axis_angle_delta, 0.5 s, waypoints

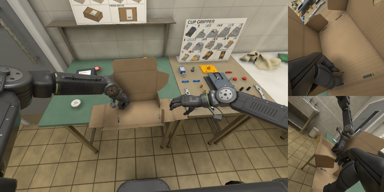R 422 -195 947, 10 31 -94, 27 90 33, 62, tips 12 2 105, 17 77 106, 3 76 106, -10 77 102, -23 78 91. L 515 90 866, -4 33 -94, -34 88 33, 0, tips 13 -30 104, 17 -41 105, 4 -42 104, -10 -41 102, -22 -39 92. Base. Camera 123 -8 1437, 64 -4 -77, -7 -100 0

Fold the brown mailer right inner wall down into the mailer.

right position: -2.8 -3.9 -4.6; rotation: 0.65 -0.25 -0.72 17.7; gripper: 6.2; thumb: 0.0 0.0 0.0; middle: 0.0 0.0 0.0; ring: 0.0 0.0 0.0; little: 0.0 0.1 -0.1
left position: 0.0 0.4 -1.2; rotation: 0.58 0.80 0.14 2.6; thumb: 0.1 -1.7 -0.5; index: -0.1 0.7 -0.3; middle: 0.0 0.1 0.0; ring: 0.0 0.1 0.0; little: -0.1 0.0 0.0
base: 0.0 0.0 0.0
